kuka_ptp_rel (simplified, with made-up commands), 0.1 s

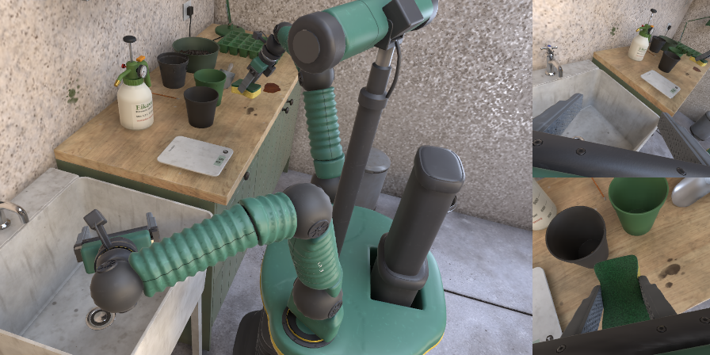R joints 37 19 -31 80 33 64 126, 404 -614 1084, 46 -17 -87, -34 -94 0, 51. L joints 54 12 15 92 60 94 79, 478 257 1175, 41 -81 -42, -87 -49 9, 110. Torso joints 530. Base. Camera 143 834 1812, 8 -79 -61, -98 -18 10

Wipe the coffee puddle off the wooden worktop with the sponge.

R: PTP_REL {A1 -0.07, A2 -0.06, A3 0.00, A4 0.05, A5 -0.06, A6 -0.04, A7 0.06}
R: GRIP(49.6)
L: PTP_REL {A1 0.01, A2 0.08, A3 -0.01, A4 -0.06, A5 -0.01, A6 0.02, A7 0.00}
SET_base({forward -2.1, left -27.4, turn_left -0.35})
